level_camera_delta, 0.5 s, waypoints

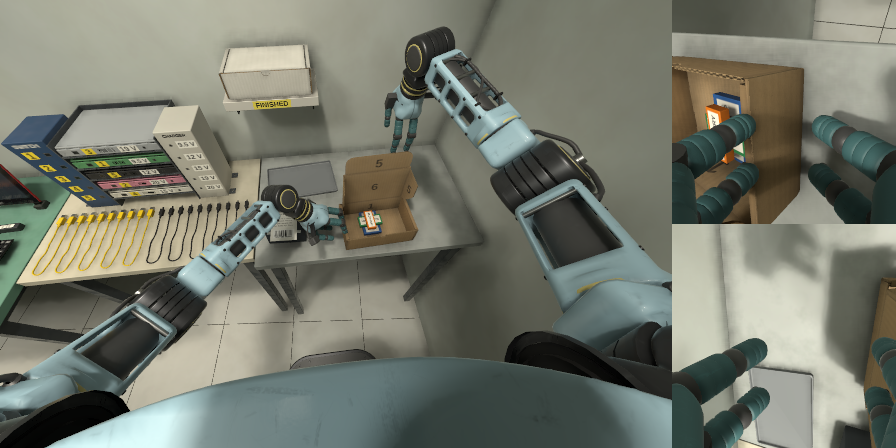R 164 415 581, -5 95 31, 15 31 -94, 65, tips 19 -18 131, 19 64 131, -19 65 131, -19 -18 131. L 0 619 378, 60 79 10, -78 61 -12, 35, tips 18 25 131, 19 -26 131, -19 -25 131, -19 25 131. Base. Head -7 57. Camera 1480, 0 84 54, 100 0 0

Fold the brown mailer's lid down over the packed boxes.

R487519403493500499504t500500500i500504499m500504499r500499500 L499510500499500503485t500500500i500514498m500512498r500500500 B500500500
